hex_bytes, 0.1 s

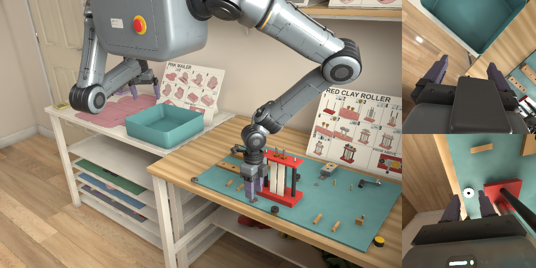R 131 733 1056, 0 100 0, 64 0 77, 43. L -273 517 1511, 6 97 25, 98 -2 -19, 94. Base. Camera 783, -3 43 90, 100 7 0

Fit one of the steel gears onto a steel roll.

8067FE85A80080080089F800800800800800800000800800800
